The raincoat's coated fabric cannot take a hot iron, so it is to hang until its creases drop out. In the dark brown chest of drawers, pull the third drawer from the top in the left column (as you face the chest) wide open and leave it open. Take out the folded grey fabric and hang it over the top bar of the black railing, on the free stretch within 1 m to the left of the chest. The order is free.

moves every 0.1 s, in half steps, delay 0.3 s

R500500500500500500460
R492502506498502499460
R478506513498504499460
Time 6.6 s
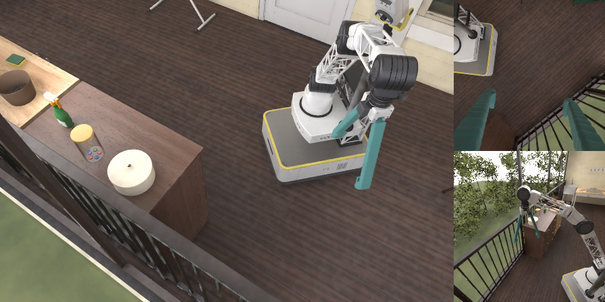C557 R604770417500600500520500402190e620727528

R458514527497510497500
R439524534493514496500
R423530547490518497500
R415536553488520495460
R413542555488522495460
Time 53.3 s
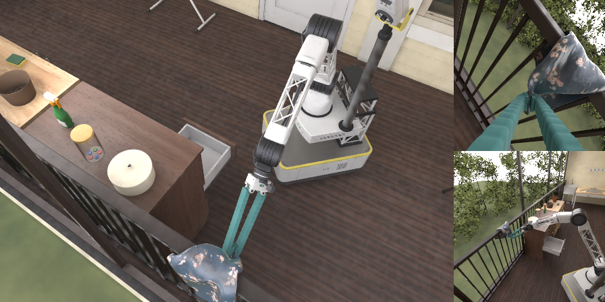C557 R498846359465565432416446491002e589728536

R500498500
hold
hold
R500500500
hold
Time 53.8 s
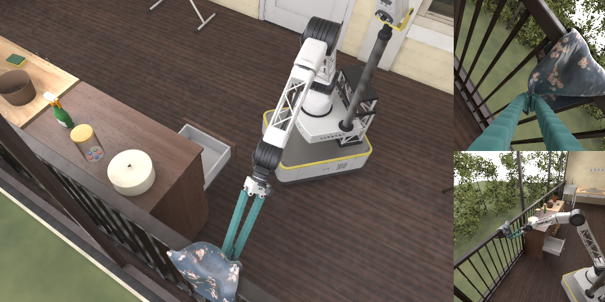C557 R497848357465564432416446492002e589729534

hold
hold
hold
hold
hold
hold
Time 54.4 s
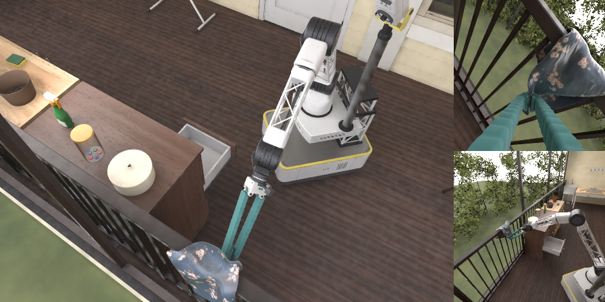C557 R497848357465564432416446492002e589729534

R500498500501500498538
hold
R499500502
hold
hold
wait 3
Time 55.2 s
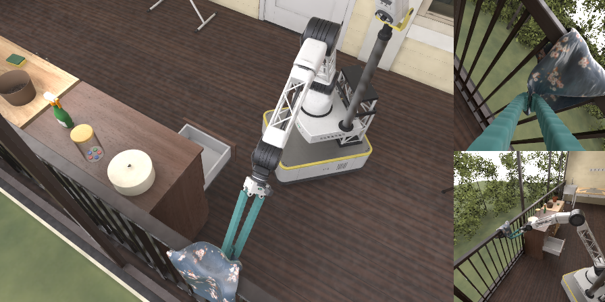C557 R497848357465565433416446491007e588729534

hold
hold
R505496507500500500540
R513490519500500500540
R526478538500500500540
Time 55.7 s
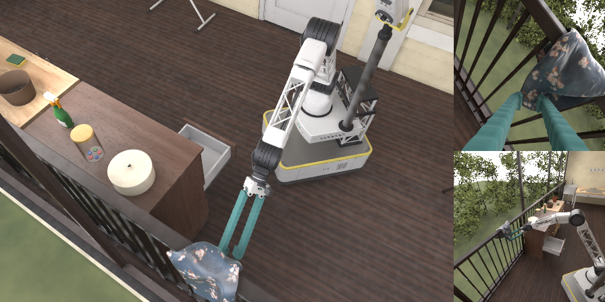C557 R497848357465565433416446491040e588729534

R535470557500500500540
R545460573501498498540
R553458583504498498540
R557456586504498498536
R557456586
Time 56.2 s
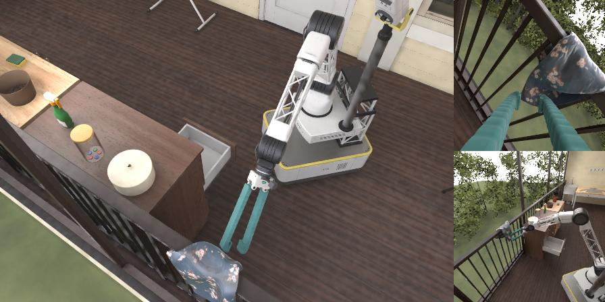C557 R502845364465564432416446492055e593724541

R553458585505500497500
R551462578
R542468565505498497500
R530476545
R518486526
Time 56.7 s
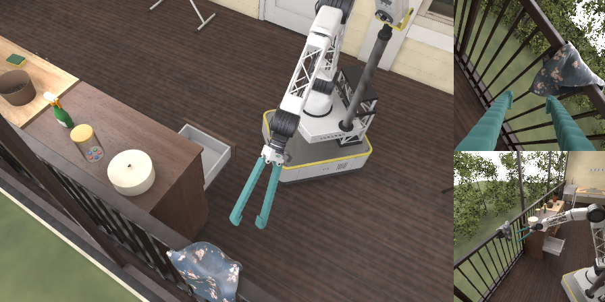C557 R516833386466565432416446490100e605712563

hold
R500500503
hold
hold
hold
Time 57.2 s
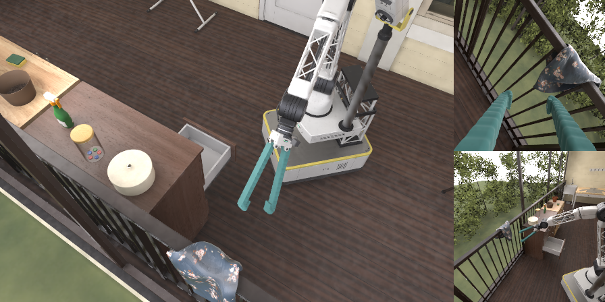C557 R524828397467567433416447489100e610708574

hold
hold
hold
hold
hold
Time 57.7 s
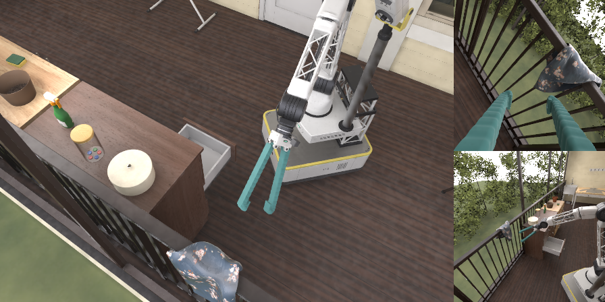C557 R523828397467567433416448489100e610708574

hold
hold
hold
hold
hold
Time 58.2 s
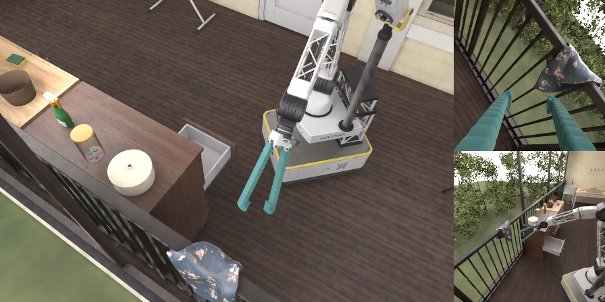C557 R523828397467567433416448489100e610708574

done
